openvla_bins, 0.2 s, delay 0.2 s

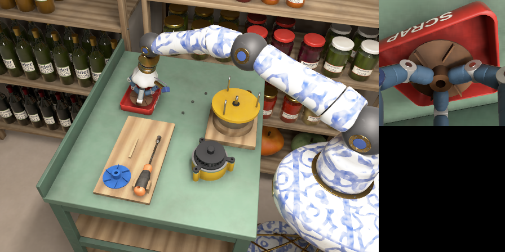R -176 -111 1248, -24 55 80, -89 21 -41, 19, tips 0 -19 132, 15 7 132, -15 7 132. Base. Camera 879, 3 -68 -73

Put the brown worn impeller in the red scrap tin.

128 131 131 128 128 128 6 128 128 128 128 128 128 128 128 128 128 128 128
